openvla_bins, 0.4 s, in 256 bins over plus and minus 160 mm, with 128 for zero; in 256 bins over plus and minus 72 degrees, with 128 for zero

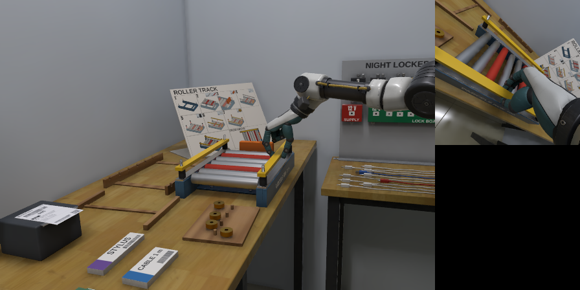R 182 26 1132, 2 97 26, -92 -8 38, 16, tips 15 31 124, 23 61 125, 6 62 125, -10 43 56, -22 42 51. Base. Camera 380, -4 -97 -22

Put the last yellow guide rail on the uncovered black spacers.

128 125 128 128 128 128 4 128 128 128 128 128 128 128 128 128 128 128 128 128 128 128 128 128 128
